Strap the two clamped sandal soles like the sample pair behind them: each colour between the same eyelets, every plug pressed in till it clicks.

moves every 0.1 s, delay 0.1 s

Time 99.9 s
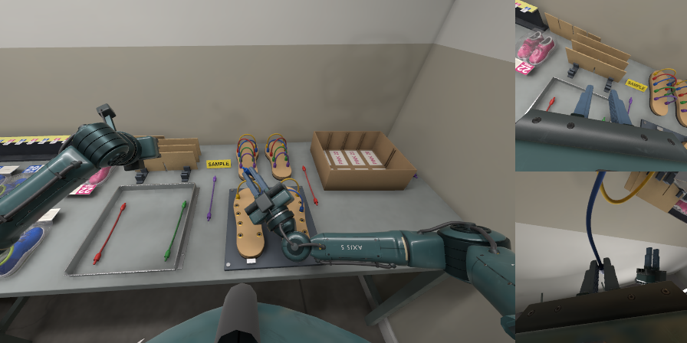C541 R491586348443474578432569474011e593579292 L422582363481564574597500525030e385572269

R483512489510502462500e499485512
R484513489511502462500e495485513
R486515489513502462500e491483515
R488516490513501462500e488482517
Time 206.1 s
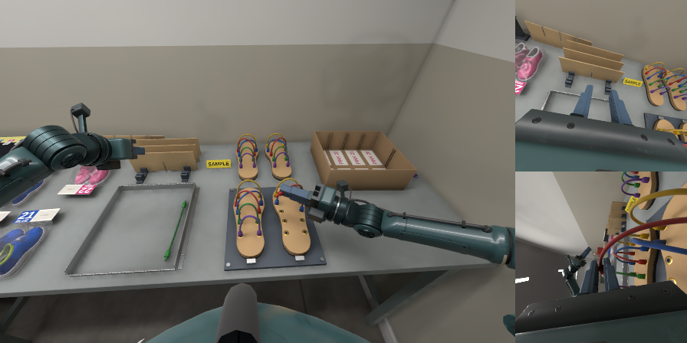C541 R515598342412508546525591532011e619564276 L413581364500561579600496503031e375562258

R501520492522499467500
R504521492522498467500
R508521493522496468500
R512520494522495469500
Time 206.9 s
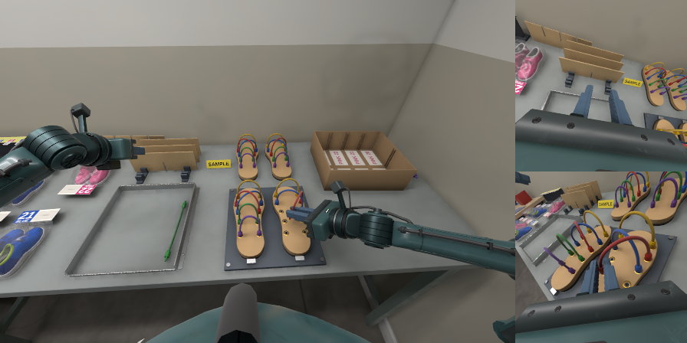C541 R523614337431547555567511574011e622565270 L413581364500561579600496503031e375562257

R507504499505497493500e502495500
hold
hold
hold
hold
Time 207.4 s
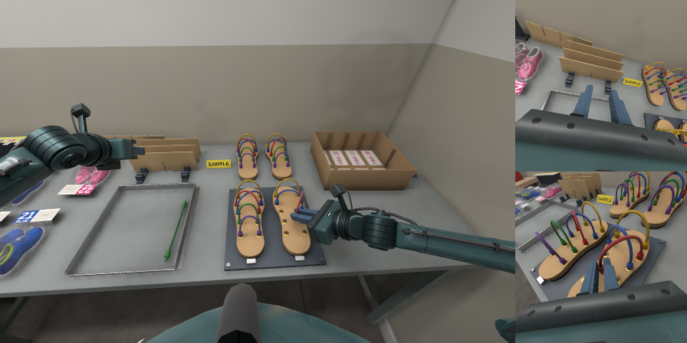C541 R526615337434550556564500577011e623563270 L413581364500561579600496503031e375562257

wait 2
R492500510
R484500520
R481502523
R483504521
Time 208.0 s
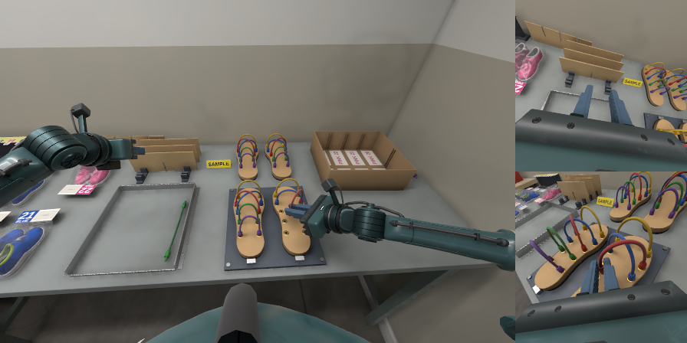C541 R520616343433550556564500577011e618565277 L413581364500561579600496503031e375562257

R489506514
R495507506
R498507502
R499507501
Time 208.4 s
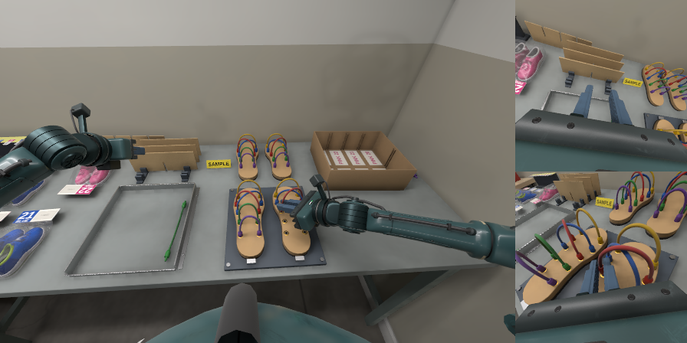C541 R517619347433550556564500577011e614567280 L413581364500561579600496503031e375562258

R500509500
R501511500
R501510500
hold
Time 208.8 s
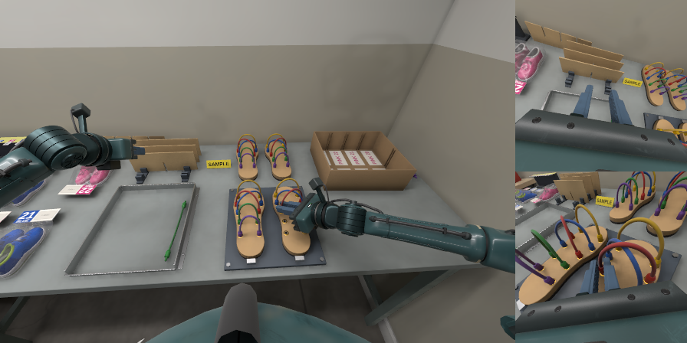C541 R516620348433548556564500577011e614569280 L413581364500561579600496503031e375562258

hold
R501505500
R500502500498501498510
R500501500499501498507
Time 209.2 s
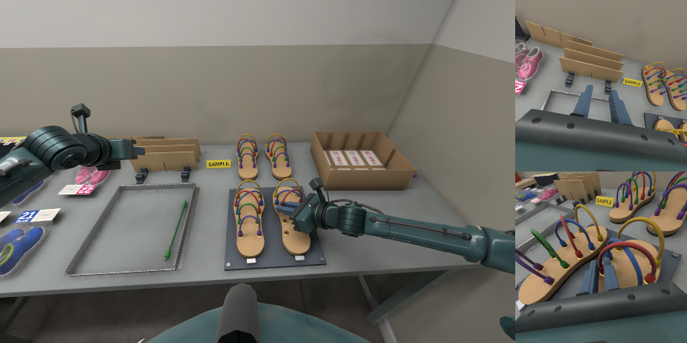C541 R517620347433549556564500577011e614569280 L413581364500561579600496503031e375562258

hold
hold
R500499500
R500494500
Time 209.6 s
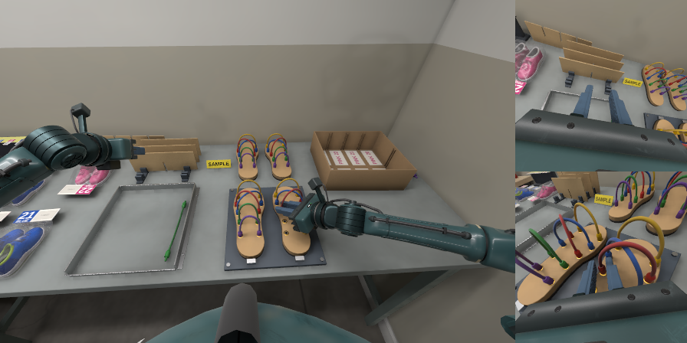C541 R517620347434550556565499576018e614569280 L413581364500561579600496503031e375562258

R501488499
R501489499
R501494499
R501498499
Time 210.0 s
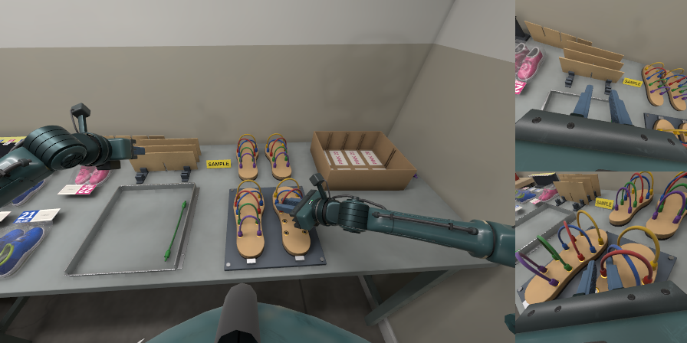C541 R517616347434550556565499576018e615566280 L413581364500561579600496503031e375562258

hold
hold
R500500500500500501482
hold
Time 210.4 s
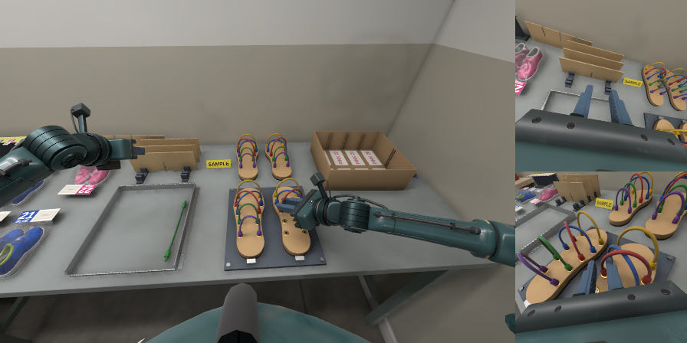C541 R517616347434550556565500576012e615566280 L413581364500561579600496503031e375562257

hold
hold
R500502500499500499500
R500510500
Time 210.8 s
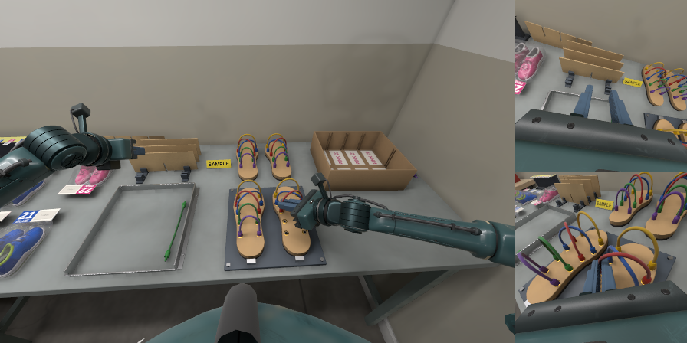C541 R517616347434550556565500576005e615566280 L413581364500561579600496503031e375562258

R501519500498500498500
R502522499
R502522499497501497500
R503520499496501497500
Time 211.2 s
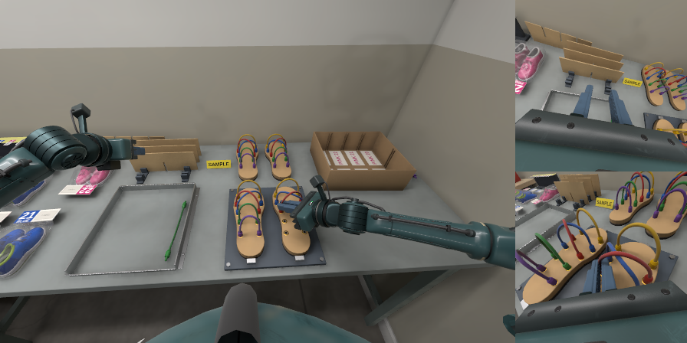C541 R517618348433549556564500577005e614567281 L413581365500561579600496503031e375562258

R504520498
R504520498
R504519498
R501511499497501498500
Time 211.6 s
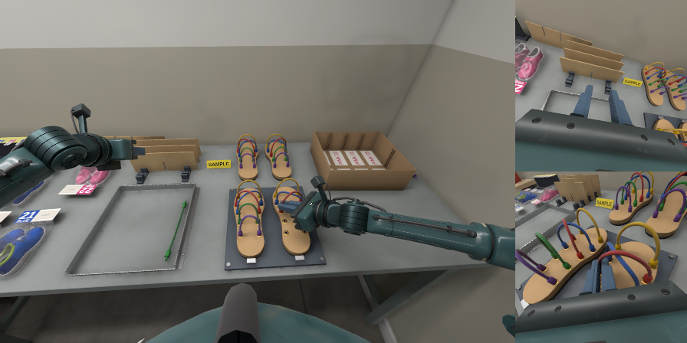C541 R517618347433549556564500577005e615567280 L413581365500561579600496503031e375562258

R499502500498500498500
R499500500499500499500
hold
hold
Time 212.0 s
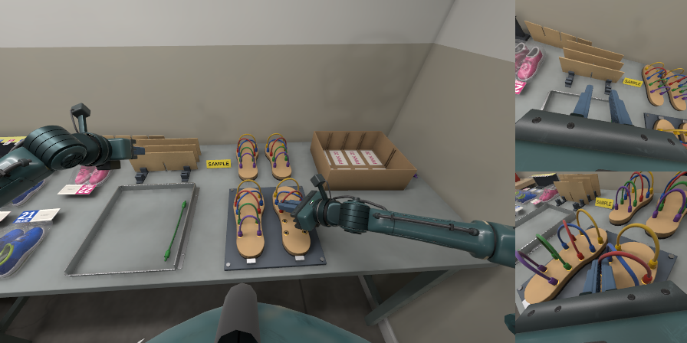C541 R517617347434549556565500576005e615566280 L413581364500561579600496503031e375562258

hold
R499503500500500499511
hold
hold
hold
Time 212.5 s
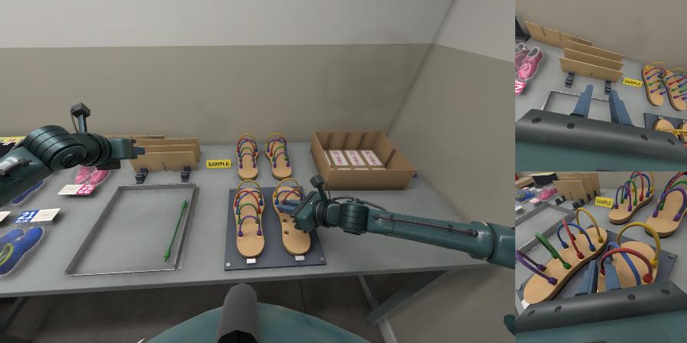C541 R517618347434550556565500576016e615567280 L413581364500561579600496503031e375562257

R502499499500500500505
R508494494
R514488487500499501500
R519479479502497503500
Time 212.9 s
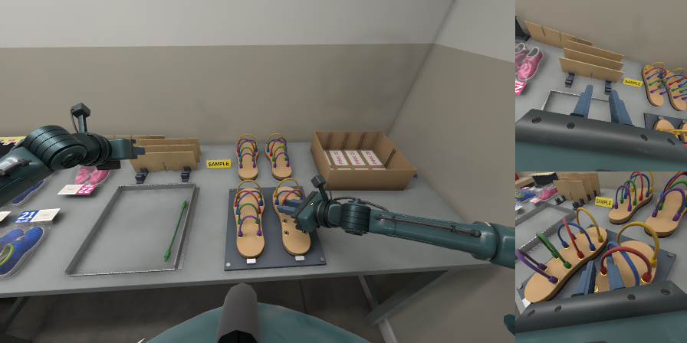C541 R519616345434550556565500576021e618564277 L413581364500561579600496503031e375562257

R519473474504493505500
R509475474507485510500
R498478478509478515500
R494481484508474514500
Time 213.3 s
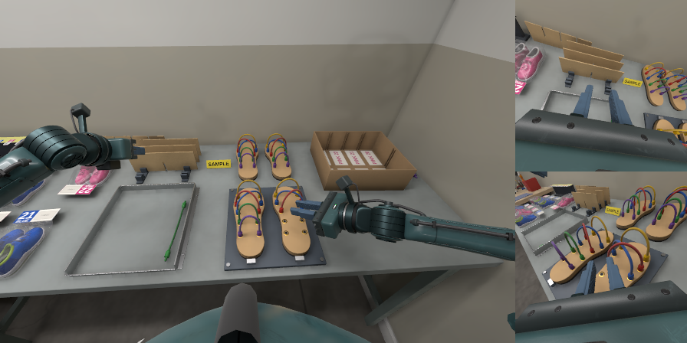C541 R525605334420537547551500586021e625554270 L413581364500561579600496503031e375562258

R494483487506472510500e495482518
R493482488505469506500
R493481488504465501500
R494478490505463497500
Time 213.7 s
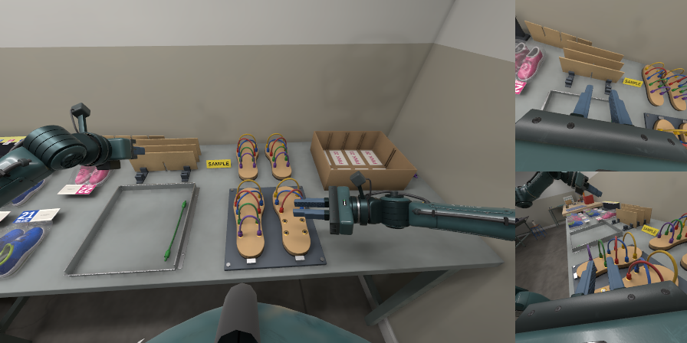C541 R522597328403522510509497599021e621546280 L413581364500561579600496503031e375562258

R495476492507463494500
R497476494509466493500e472479535
R498476496510469492500e472476530
R499479498509475493500
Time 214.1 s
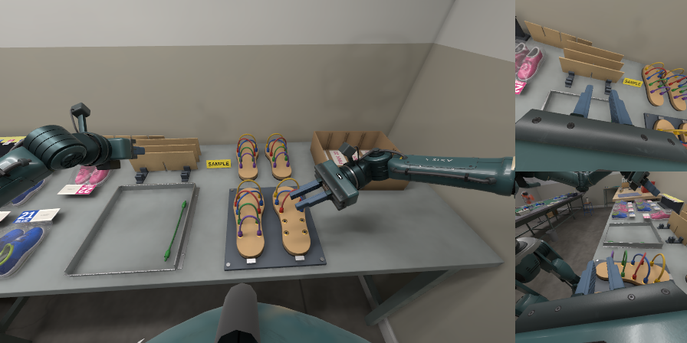C541 R521587326413533463457487589021e610537294 L413581364500561579600496503031e375562257

R500483499506483495500
R501488499504490497500
hold
hold
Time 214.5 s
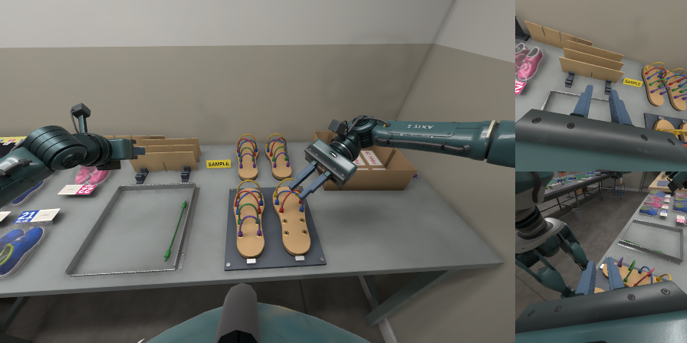C541 R521580325426543447436484575021e605533298 L413581364500561579600496503031e375562257

R500500500
hold
B500501500
B500503500
B501507500
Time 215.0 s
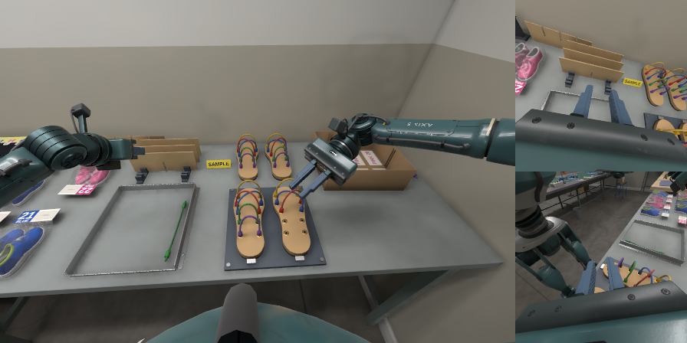C541 R521580325426542447437484576021e605533298 L413581364500561579600496503031e375562257

B502511500
B502515500
B502518500
B503521500
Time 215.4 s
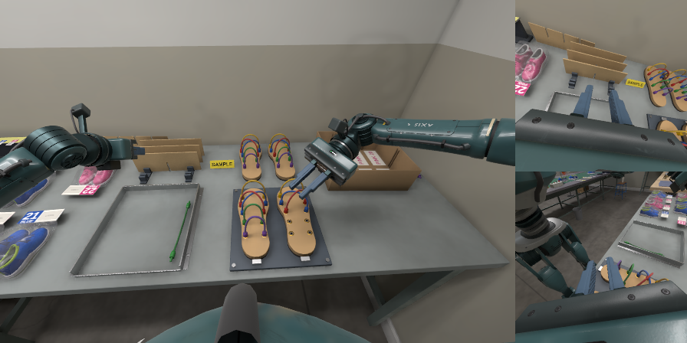C541 R521580325426542447437484576021e604533298 L413581364500561579600496503031e374562257

B503524500
B504526500
B504529500
B504531500
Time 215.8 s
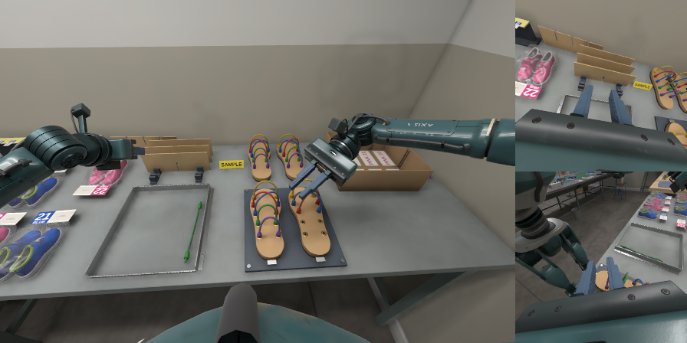C541 R521580325426542448437484576021e605533298 L413581364500561579600496503031e375562257

B504533500
B505535500
B505537500
B505538500
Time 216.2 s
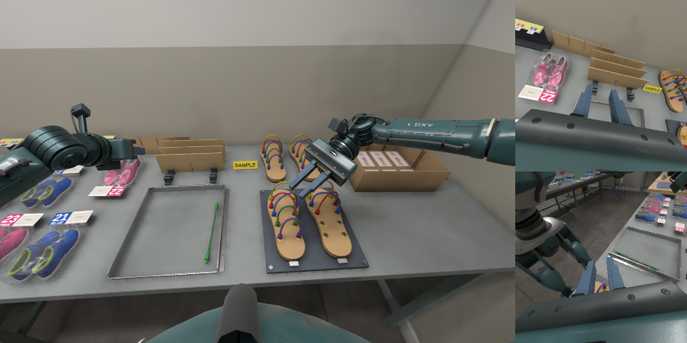C541 R521580325426542448437484576021e603533298 L413581364500561579600496503031e372562258

B505538500
B505538500
B505537500
B505537500
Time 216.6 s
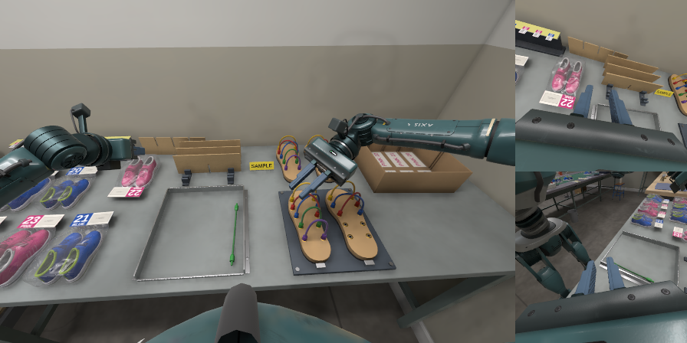C541 R521580325426542447437484576021e603533298 L413581364500561579600496503031e373562258

B505537500
B505536500
B504534500
B504532500
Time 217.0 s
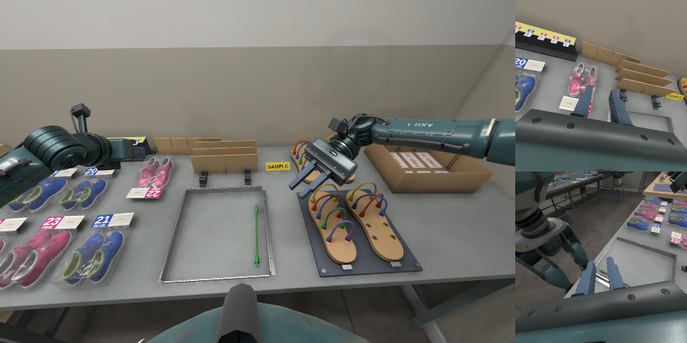C541 R521580325426542447437484576021e604533298 L413581364500561579600496503031e373562257

B504530500
B504527500
B503524500
B503522500
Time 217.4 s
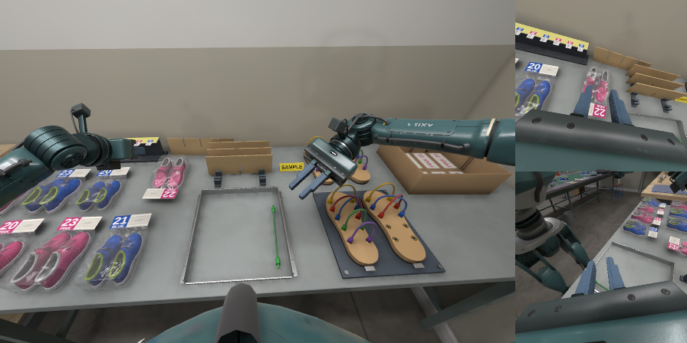C541 R521580325426542447437484576021e604533298 L413581364500561579600496503031e374562257

B503519500
B502515500
B501512500
B501508500
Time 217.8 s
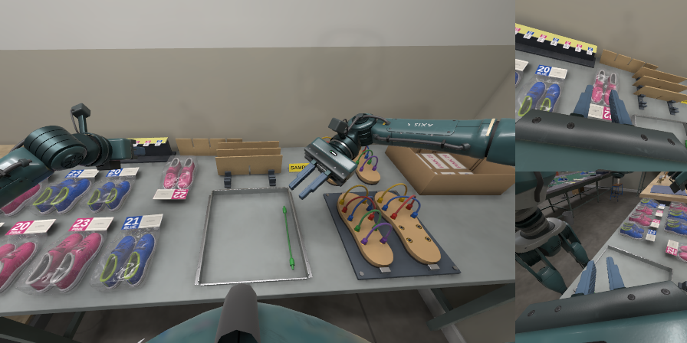C541 R521580325426542447437484576021e605533298 L413581364500561579600496503031e374562257

B501505500
hold
hold
hold
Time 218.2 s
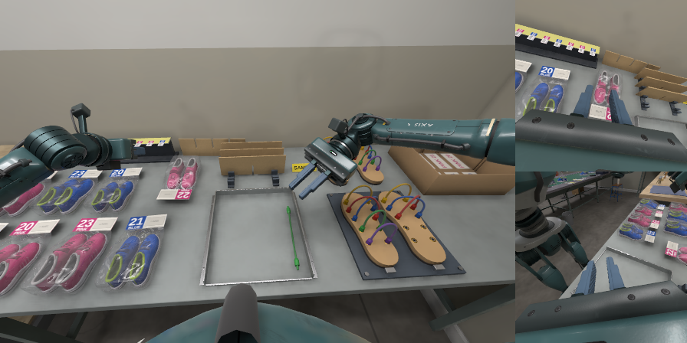C541 R521580325426542447437484576021e605533298 L413581364500561579600496503031e375562257

R500506499504493497500
R500514498508485494500
R501525497512477491500
R503536496514471488500
